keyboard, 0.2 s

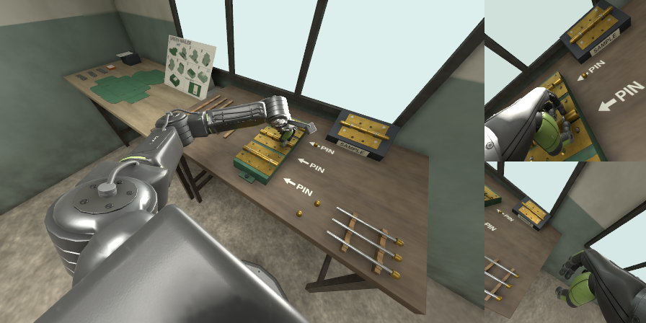R 476 202 31, 0 100 0, 60 0 80, 22, tips 15 28 124, 23 65 125, 6 65 125, -10 40 66, -21 39 59. L 177 451 475, 2 100 0, -62 1 -79, 6, tips 17 -32 107, 18 -60 108, 7 -45 63, -10 -43 56, -22 -42 51. Base. Head 37 50. Camera 1319, 0 77 64, 100 0 0

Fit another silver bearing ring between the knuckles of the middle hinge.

R> x1 L> s1 z4 thumb 0 7 2 index 0 -6 1
